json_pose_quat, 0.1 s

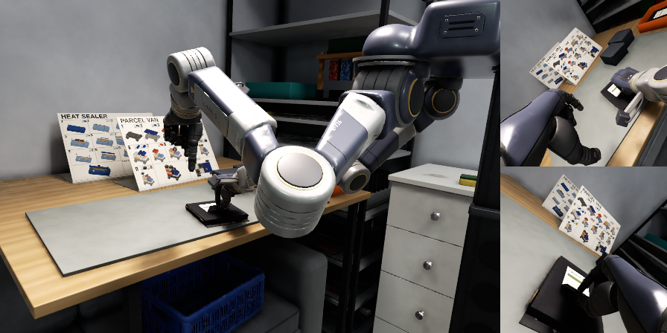R 541 140 47, 39 -17 -91, 83 -36 43, 0, tips 15 39 123, 17 54 125, 6 44 66, -10 42 58, -21 41 53. L 466 330 221, 14 -10 -99, -80 57 -17, 50, tips 15 -2 124, 15 -91 125, 6 -43 74, -10 -40 66, -21 -39 59. Base. Camera -106 856 363, 59 -78 -20, -79 -61 4
{"right": {"position": [0.541, 0.140, 0.047], "rotation": [0.182, 0.815, 0.537, 0.119], "gripper": 0.000, "thumb": [0.015, 0.039, 0.123], "index": [0.017, 0.054, 0.125], "middle": [0.006, 0.044, 0.066], "ring": [-0.010, 0.042, 0.058], "little": [-0.021, 0.041, 0.053]}, "left": {"position": [0.466, 0.330, 0.221], "rotation": [0.040, -0.456, 0.886, -0.076], "gripper": 0.050, "thumb": [0.015, -0.002, 0.124], "index": [0.015, -0.091, 0.125], "middle": [0.006, -0.043, 0.074], "ring": [-0.010, -0.040, 0.066], "little": [-0.021, -0.039, 0.059]}, "base": [0.000, 0.000, 0.000]}

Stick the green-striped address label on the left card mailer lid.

{"right": {"position": [0.545, 0.139, 0.046], "rotation": [0.124, 0.826, 0.543, 0.084], "gripper": 0.007, "thumb": [0.015, 0.032, 0.124], "index": [0.016, 0.059, 0.125], "middle": [0.006, 0.043, 0.069], "ring": [-0.010, 0.041, 0.062], "little": [-0.021, 0.039, 0.056]}}
